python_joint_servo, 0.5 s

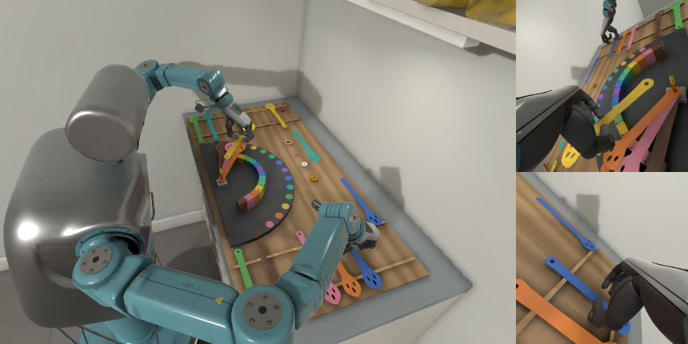R joints 118 44 -101 86 69 -59 50, 699 -253 37, 0 0 -100, 100 -1 0, 13, tips 18 27 107, 17 67 108, 6 43 74. L joints 129 69 -96 122 95 -62 14, 514 227 110, 0 1 -100, -75 66 0, 7, tips 18 -31 106, 18 -61 107, 7 -44 70. Torso joints 123. Base. Camera 301 -587 719, 24 70 -67, 95 -32 1
right.servo_j([2.056, 0.765, -1.771, 1.504, 1.209, -1.037, 0.881])
right.gripper.move(0.013)
right.move_thumb(0.018, 0.027, 0.107)
right.move_index(0.017, 0.067, 0.108)
right.move_middle(0.006, 0.043, 0.074)
left.servo_j([2.256, 1.203, -1.673, 2.135, 1.651, -1.076, 0.250])
left.gripper.move(0.007)
left.move_thumb(0.018, -0.031, 0.106)
left.move_index(0.018, -0.061, 0.107)
left.move_middle(0.007, -0.044, 0.070)
torso.move(0.123)
base.move(0.000, 0.000, 0.000)

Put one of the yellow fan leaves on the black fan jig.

right.servo_j([2.059, 0.766, -1.770, 1.507, 1.210, -1.039, 0.881])
right.move_thumb(0.017, 0.027, 0.107)
right.move_index(0.017, 0.066, 0.108)
left.servo_j([2.266, 1.167, -1.668, 2.211, 1.669, -1.052, 0.284])
left.gripper.move(0.005)
left.move_thumb(0.018, -0.032, 0.105)
left.move_index(0.018, -0.059, 0.107)
left.move_middle(0.007, -0.044, 0.071)
torso.move(0.122)
